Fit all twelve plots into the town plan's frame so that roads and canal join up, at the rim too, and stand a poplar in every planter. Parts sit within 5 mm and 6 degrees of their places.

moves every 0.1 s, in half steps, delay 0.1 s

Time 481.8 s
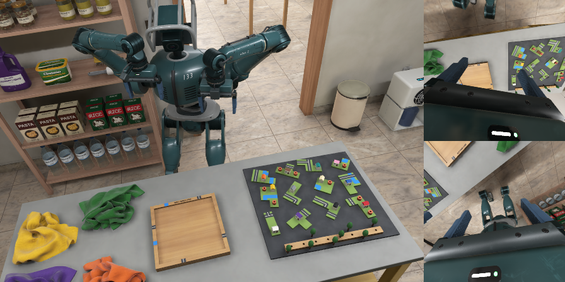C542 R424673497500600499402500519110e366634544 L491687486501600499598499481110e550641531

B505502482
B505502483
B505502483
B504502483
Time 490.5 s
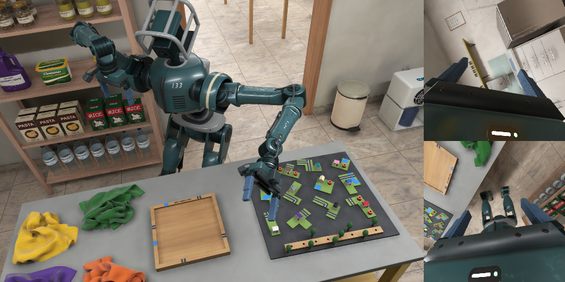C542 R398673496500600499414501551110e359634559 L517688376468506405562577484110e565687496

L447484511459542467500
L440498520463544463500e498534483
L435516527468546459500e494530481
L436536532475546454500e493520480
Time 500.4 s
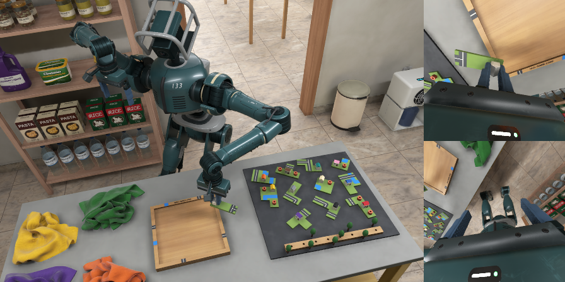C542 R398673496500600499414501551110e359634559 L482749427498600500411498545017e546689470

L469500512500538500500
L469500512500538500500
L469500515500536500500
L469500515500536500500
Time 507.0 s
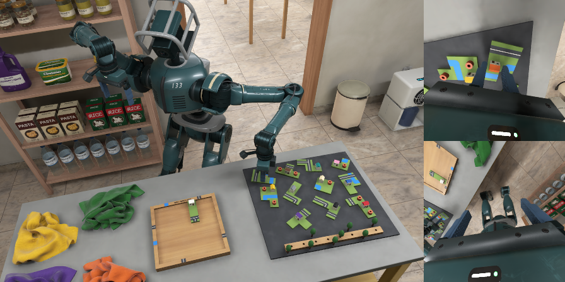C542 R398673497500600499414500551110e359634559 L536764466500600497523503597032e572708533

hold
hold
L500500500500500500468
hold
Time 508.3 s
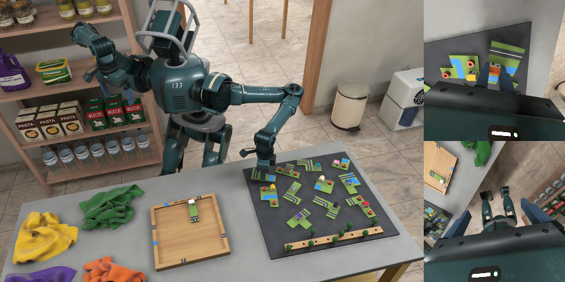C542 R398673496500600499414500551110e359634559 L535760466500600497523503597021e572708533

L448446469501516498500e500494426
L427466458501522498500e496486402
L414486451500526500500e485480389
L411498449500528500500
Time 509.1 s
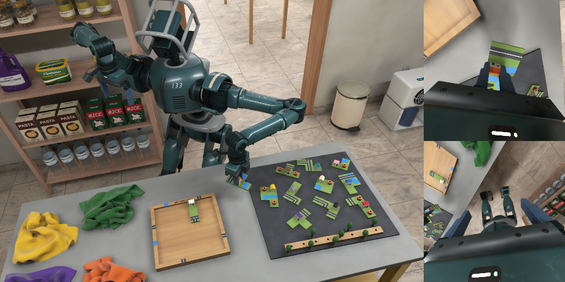C542 R398673496500600499414500551110e359634559 L505749448499600498553502585021e565700494

L409500448499530502500
L409500448499530502500
L412500447500530500500e422478424
L411500446500530500500
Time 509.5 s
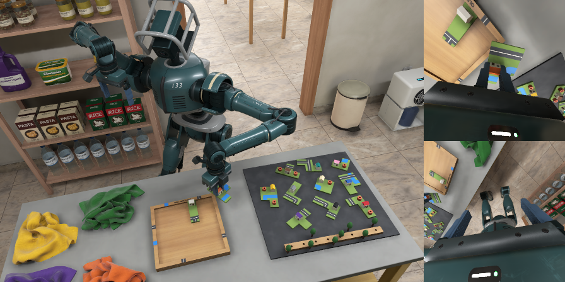C542 R398673496500600499414500551110e359634559 L484749437499600498571502571021e551695474

L409498448499528502500
L408500449499528502500
L409500448499528502500
L409500448500530500500
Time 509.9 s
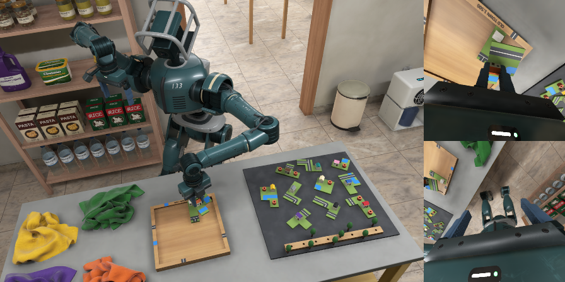C542 R398673497500600499414500551110e360634559 L464749425498600499585502553021e532692460

L409498448500530500500
L414498448499528502500
L419500452499526502500e406496482
L428508459499520502500
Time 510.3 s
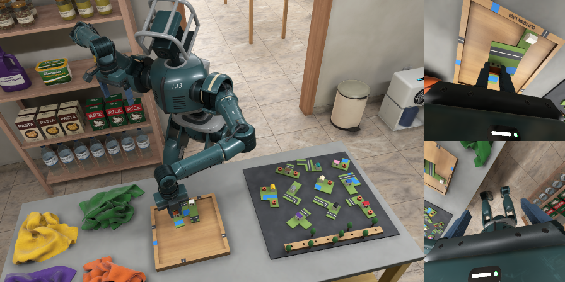C542 R398673496500600499414500551110e360634559 L444749414498600499594502533021e510691452

L439516465497514500500
L461530476497508500500
L481538486500504500500
L495536494
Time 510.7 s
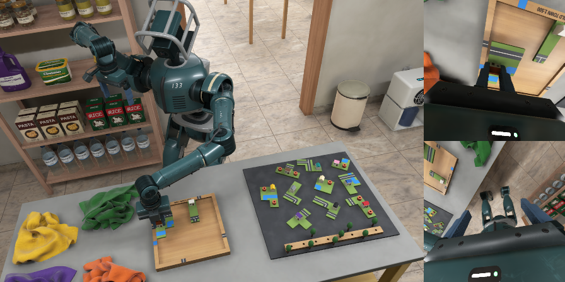C542 R398673496500600499414500551110e359634559 L431753407498600499598502522021e493693450

L498530499
L503516500
hold
hold
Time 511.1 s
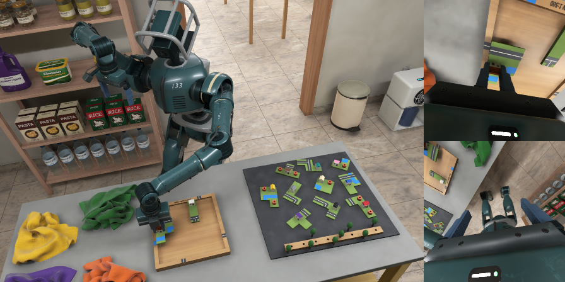C542 R398673496500600499414500551110e359634559 L430759406498600499598502521021e492696450

hold
L500508503
L500518503
L502520501
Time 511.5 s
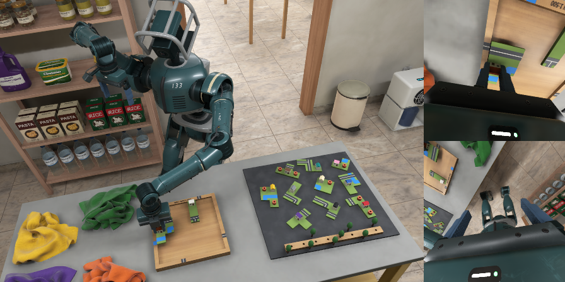C542 R398673497500600499414500551110e359634559 L430760406498600499598502521021e492696450

L500516500499500502500
L498512499
L498510499
L497508500
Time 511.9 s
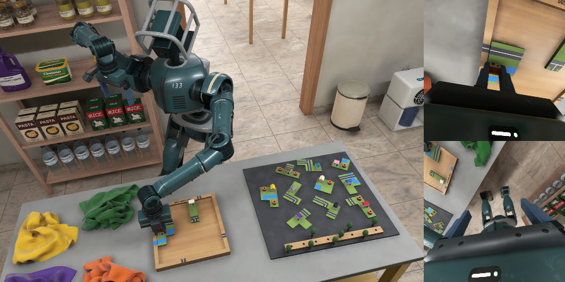C542 R398673496500600499414500551110e359634559 L430763406497600499598503522021e492698450

L499506502
hold
L500502500
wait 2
L500502500500500500510
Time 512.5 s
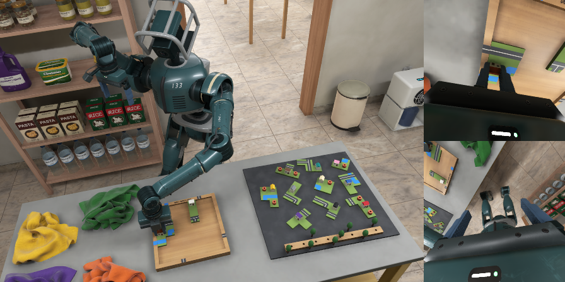C542 R398673497500600499414500551110e359634559 L430764406497600499598503521021e492699450

L500502500500500500508
hold
hold
L500490500
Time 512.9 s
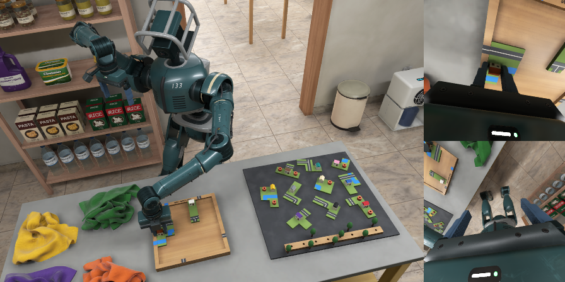C542 R398673496500600499414500551110e359634559 L430765406497600499598503521029e492699450

L501476498
L504460501500498500503
L514446505
L535448513500492500500
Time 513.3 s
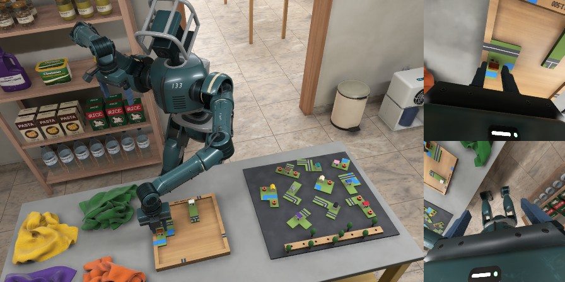C542 R398673496500600499414501551110e359634559 L431758406497600499597503522032e493697450

L565468526500482500500
L587486534500474500500
L596496539500468500500
L597502540501466498500
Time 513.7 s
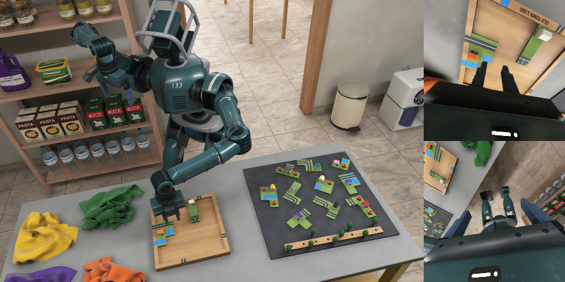C542 R398673496500600499414501551110e359634559 L446752412497600498593503536032e508693451

L597502540503464500500
L597500540502464501500e596500542
L600500540500466500500e590500547
L597502540501466498500e583502552
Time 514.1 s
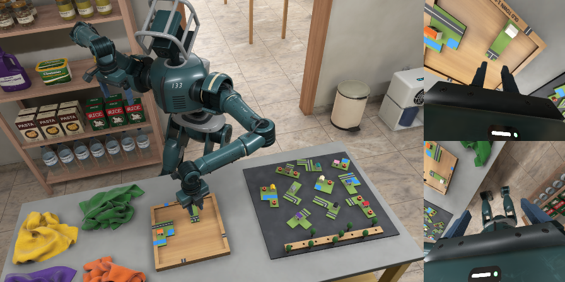C542 R398673496500600499414501551110e359634559 L467752421497600497580504560032e531693459

L597502540501464498500e583512559
L597500540501466498500
L596500539501466498500
L594500538500466500500
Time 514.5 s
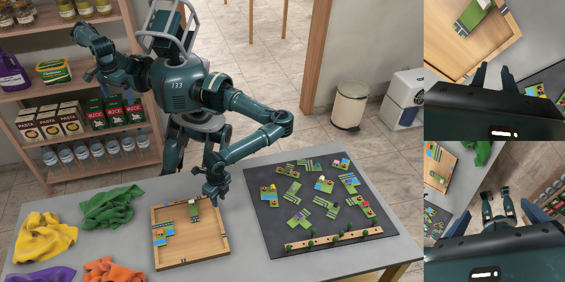C542 R398673496500600499414501551110e359634559 L489752430499600497562503579032e549695472

L596500539500466500500
L596500539500466500500
L596500539501466498500
L596500539503466500500e537524585
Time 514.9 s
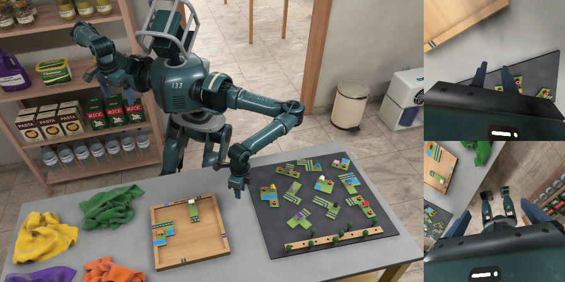C542 R398673497500600499414501551110e359634559 L510752438499600497539504592032e563699490

L594500538502466501500e533526589
L588502536500468500500e524522582
L581502532501472498500
L570508527501478498500
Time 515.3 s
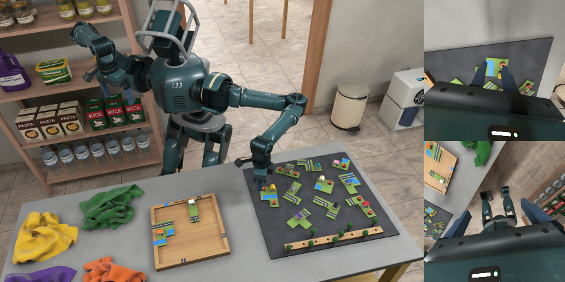C542 R398673497500600499414501551110e359634559 L531752447499600497515503599032e570704510

L558518523501484498500
L540528517500490500500
L521534508
L509528502
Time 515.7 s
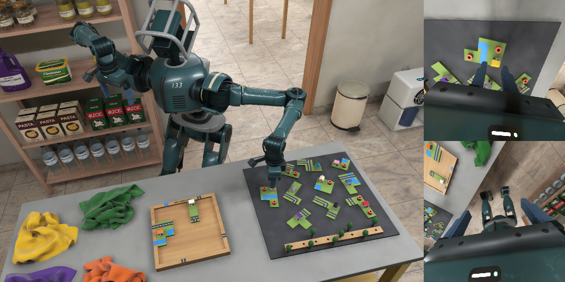C542 R398673497500600499414500551110e359634559 L543757451500600497504503600032e572705521

L503512500e500506503
L500502500
hold
hold
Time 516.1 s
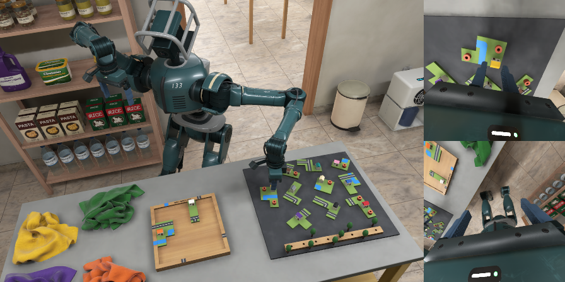C542 R398673496500600499414501551110e359634559 L543759451500600497504503600032e572706522

L500510503
L502520504500498500500
L500526503
L499528502
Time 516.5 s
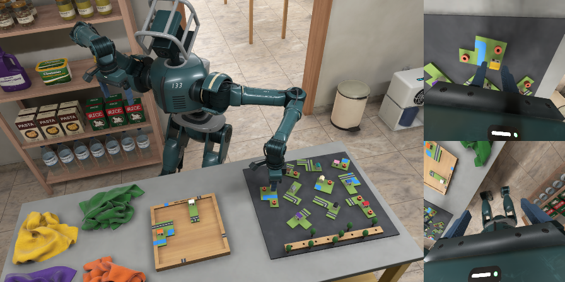C542 R398673497500600499414500551110e359634559 L543762452500600497503503600032e572706522

L500524500
L500516500
L500508500
hold
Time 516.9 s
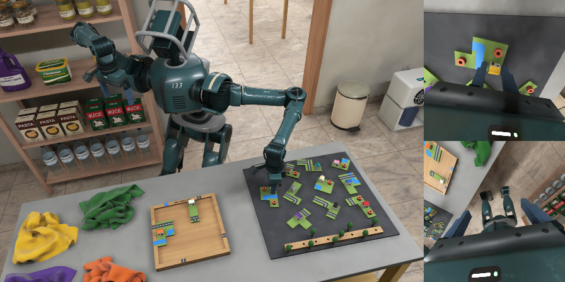C542 R398673496500600499414500551110e359634559 L543766452500600497503503600032e572705522

hold
L500500500500500500468
hold
hold
hold
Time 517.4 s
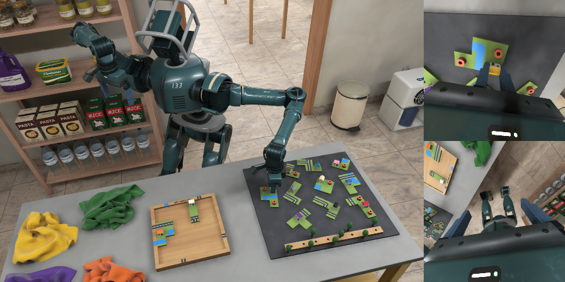C542 R398673496500600499414500551110e359634559 L543766452500600497503503600022e572705522

hold
hold
L500484500
L500466500e499508502
L498448499
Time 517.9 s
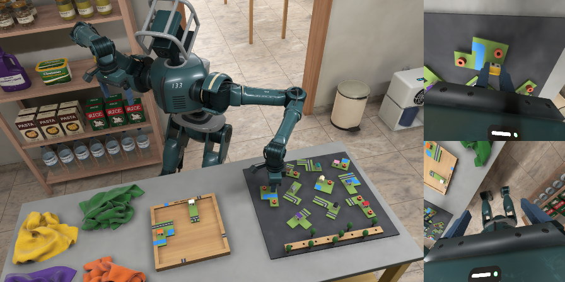C542 R398673496500600499414500551110e359634559 L543763452500600497503503600021e572706522

L490436497500496500500
L463438493501486498500
L437448488501476498500
L424470486500468500500
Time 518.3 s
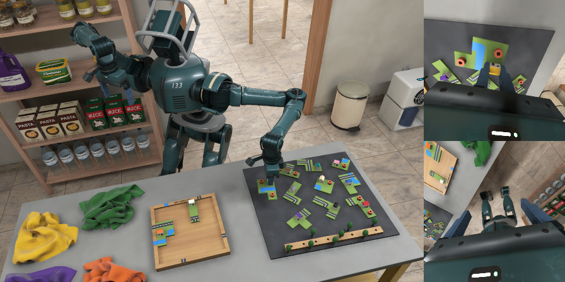C542 R398673497500600499414500551110e359634559 L537751451501600497496503600021e572705519

L421490486500462500500e490494443
L420498488500462500500e487496440
L418498486497462500500
L418500486498460499500
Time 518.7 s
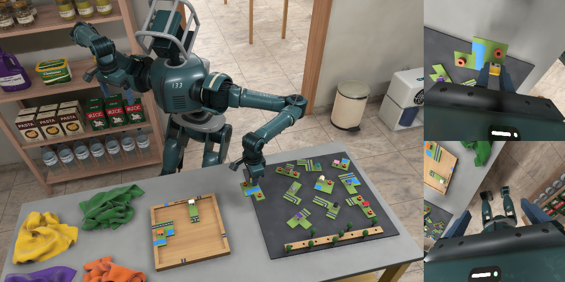C542 R398673496500600499414500551110e359634559 L519749448500600498469502595021e569703506

L420502488500460500500
L419500485499462502500
L421500486499462502500
L419500485500460500500
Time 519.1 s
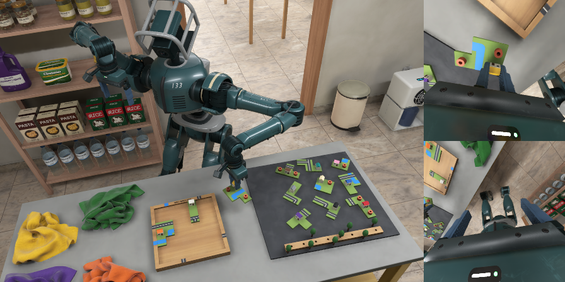C542 R398673496500600499414500551110e359634559 L501749444500600498443502582021e563699491

L419500485498460499500
L419500485497462500500
L419500485499462502500
L419498485499460502500
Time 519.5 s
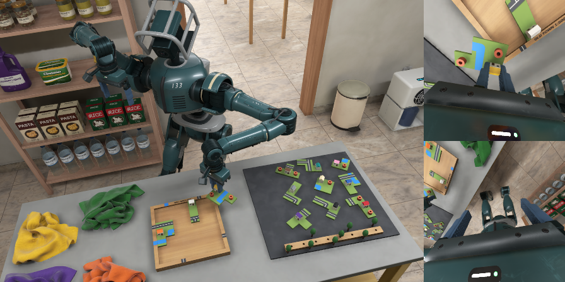C542 R398673496500600499414500551110e359634559 L483749441500600498422501562021e552696476

L419498485499462502500e435484447
L418500486499462502500e434482451
L419500485500462500500e427484453
L419500485500462500500
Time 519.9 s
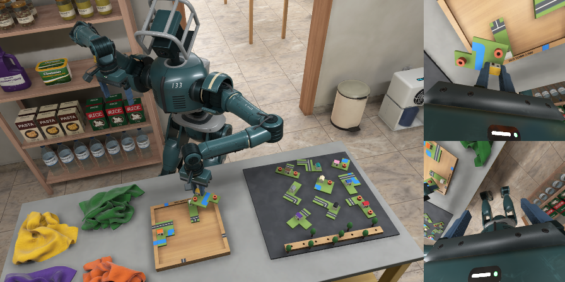C542 R398673496500600499414500551110e359634559 L465749438499600499407500537021e538692464

L419500485499462502500
L418500486497462500500
L418498486499462502500
L421498486499462502500
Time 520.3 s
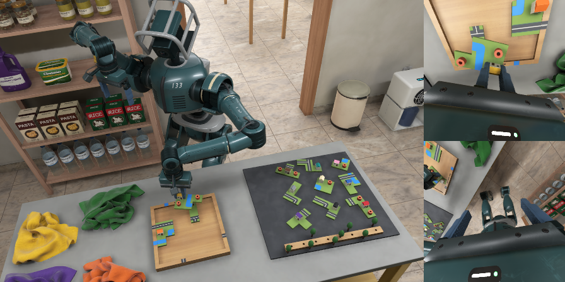C542 R398673496500600499414500551110e359634559 L447749435499600499400499509021e522690455

L424500486499464502500
L426506485499470502500
L432514487499476502500
L452528491499486502500
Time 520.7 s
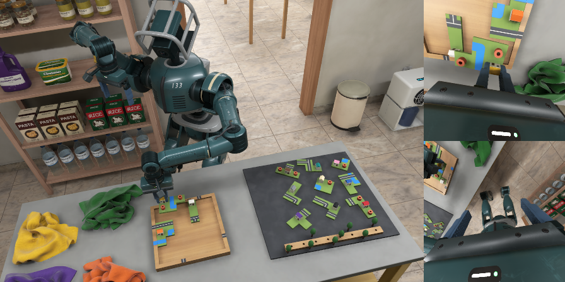C542 R398673496500600499414500551110e359634559 L430750432498600500401498483021e505690451

L474538495499494502500e468512496
L490538497500498500500e484512498
L497530500e496512499
L500516500e500506500
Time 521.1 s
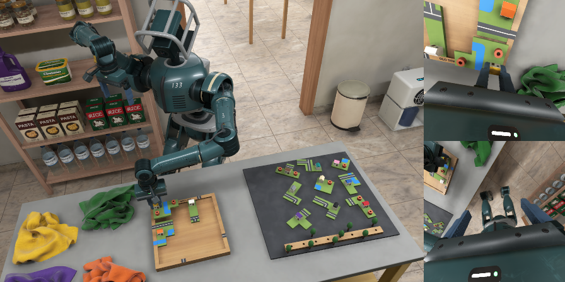C542 R398673496500600499414500551110e359634559 L424758431498600500402498478021e497694450

L502506501
L500500500
hold
L500500500
L500506500
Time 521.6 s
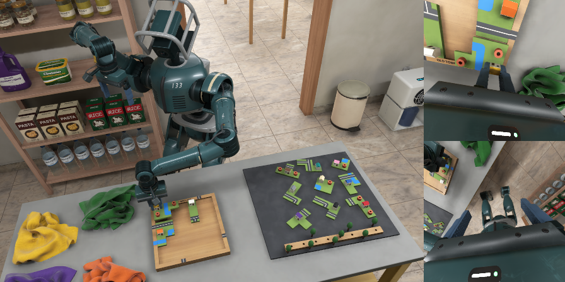C542 R398673496500600499414501551110e359634559 L424759431498600500402498479021e497694450

L502512501
L502514501500500503500
L500512500
L500510500500500500500
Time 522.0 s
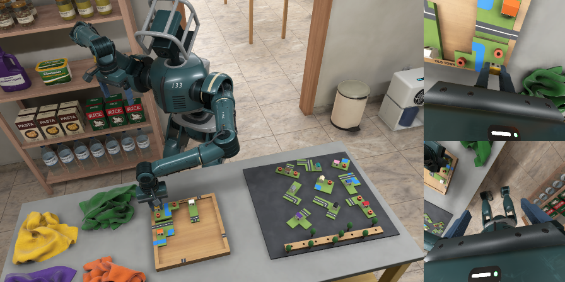C542 R398673496500600499414500551110e359634559 L424761431497600500402497479021e498695450

L500510500
L500510500
L500508500
L500506500
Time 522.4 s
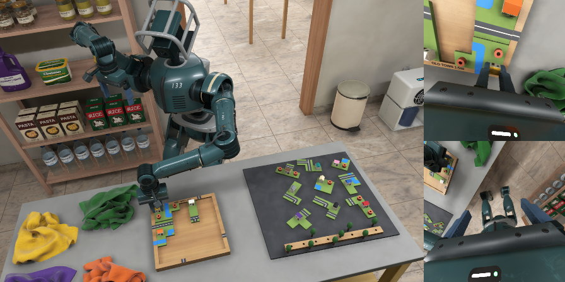C542 R398673496500600499414500551110e359634559 L424763431497600500402497479021e498696450

L498506499
hold
hold
L500502500500500500510
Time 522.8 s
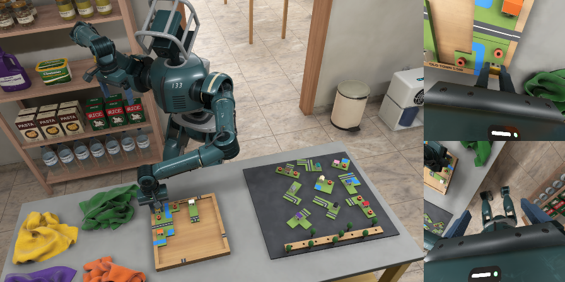C542 R398673497500600499414500551110e359634559 L424764431497600500402497478021e497696450

L500502500500500500508
hold
hold
L500496500
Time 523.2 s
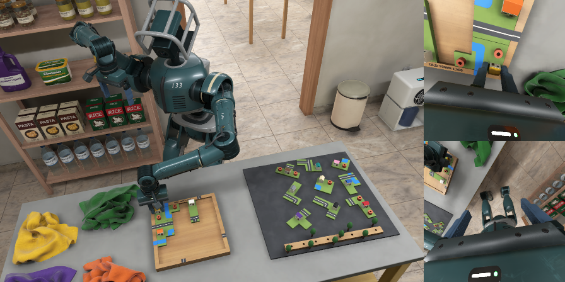C542 R398673496500600499414500551110e359634559 L424764431497600500402497479029e497697450

L500482500
L502466501
L513450500
L528444496500498500500
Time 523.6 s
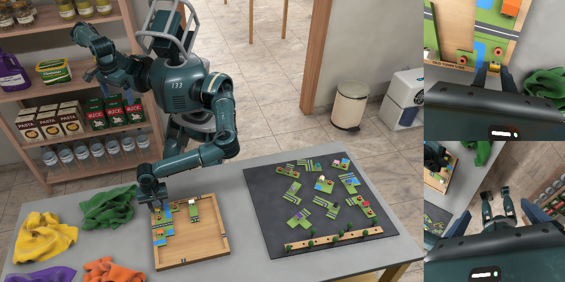C542 R398673496500600499414501551110e359634559 L425759431497600500402497479029e499694450

L558460493500496500500
L589480491500494500500
L604492490501492498500
L607498490501490498500
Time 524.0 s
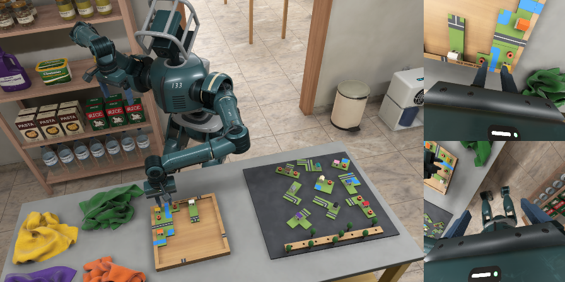C542 R398673496500600499414501551110e359634559 L440752429497600499403497475029e515692453

L607500490501488498500
L607500490501488498500e587502537
L606500489500490500500e579498541
L607502490500490500500
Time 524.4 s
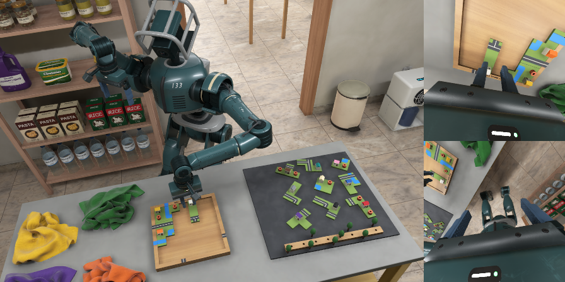C542 R398673496500600499414501551110e359634559 L461751427498600499405498468029e530692459

L607500490501490498500
L606500489501490498500
L607500487500490500500
L607500487500490500500
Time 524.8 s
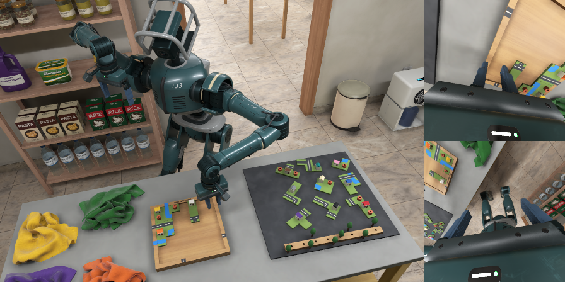C542 R398673496500600499414501551110e359634559 L484752425498600499408498461029e546694469

L608500488501490498500
L606502489500490497500
L607500487498490499500
L608500488500490500500
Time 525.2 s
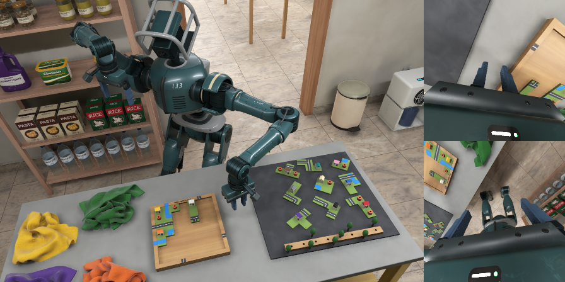C542 R398673496500600499414501551110e359634559 L508752422499600498411498454029e557697481

L607500487500490500500
L604500488498490499500
L606500489500488497500
L604500488501488498500
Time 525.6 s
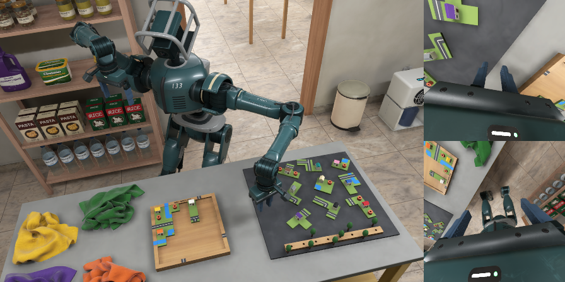C542 R398673496500600499414501551110e359634559 L532752420499600498415498447029e562699490

L597502487500492500500
L587504490498492499500
L572512491
L556522492498496499500
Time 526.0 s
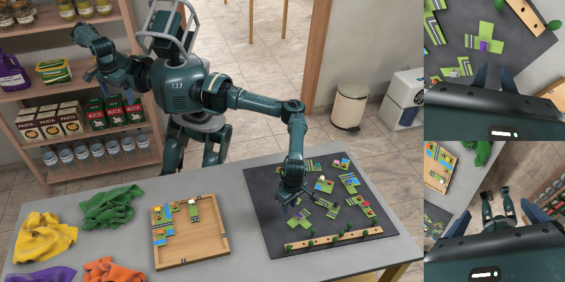C542 R398673496500600499414501551110e359634559 L554752418500600498419498441029e564699493

L534532495
L518534499
L507522500
hold
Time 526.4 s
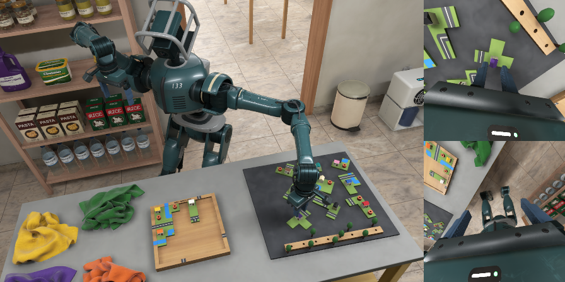C542 R398673496500600499414501551110e359634559 L563759417500600497420499439029e564699493

hold
hold
L499510502502500501500
L498520503
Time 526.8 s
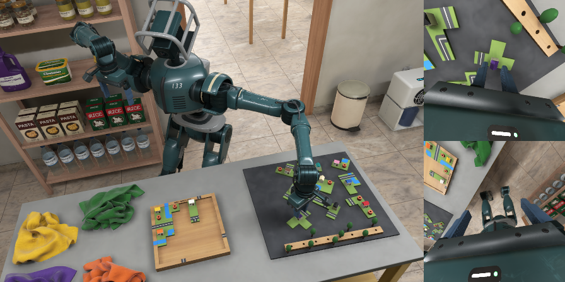C542 R398673497500600499414500551110e359634559 L563759417500600497420499439029e564699493

L499528502
L500528500
L500524500
L502516501
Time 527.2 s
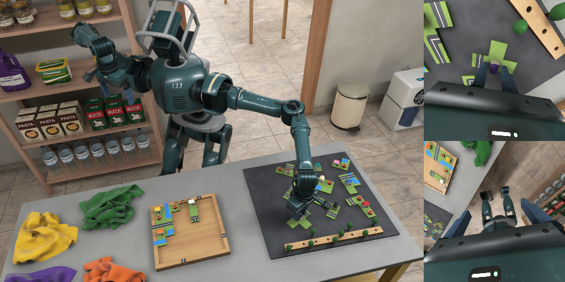C542 R398673496500600499414500551110e359634559 L563765417500600498420499440029e564699492

L502508501
L500502500
hold
L500500500500500500471
